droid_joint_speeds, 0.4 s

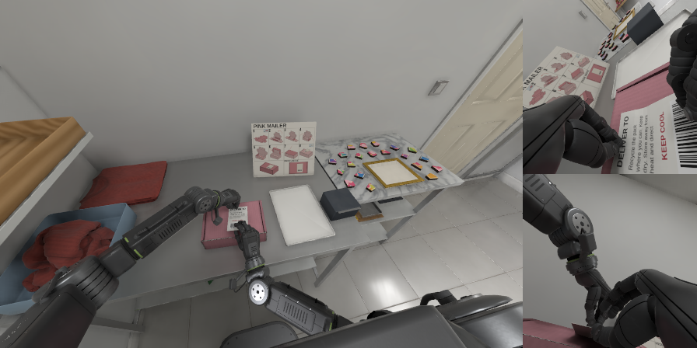R joints -4 13 -50 91 65 49 -38, 443 3 946, 87 35 -35, 44 -24 86, 17, tips 16 24 103, 20 53 105, 5 54 106, -8 34 55, -18 33 49. L joints 46 25 -66 84 55 -42 -13, 551 1 927, 16 -8 -98, -49 86 -15, 0, tips 11 -38 103, 18 -40 105, 4 -42 105, -11 -42 102, -23 -44 92. Torso joints 849. Base. Camera 129 -17 1522, 69 -15 -71, -21 -98 0

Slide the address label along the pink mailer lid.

[-0.17, 0.23, 0.08, 0.41, 0.23, -0.17, -0.26, 0.80, -0.012, 0.002, 0.003, 0.000, 0.000, 0.000, 0.000, 0.000, 0.000, 0.000, 0.000, 0.000, 0.000, 0.000, 0.000, -0.04, 0.09, -0.04, 0.23, -0.15, -0.04, 0.21, 1.00, 0.000, 0.000, 0.000, 0.000, 0.000, 0.000, 0.000, 0.000, 0.000, 0.000, 0.000, 0.000, 0.000, 0.000, 0.000, 0.000, 0.000, 0.000, 0.000]
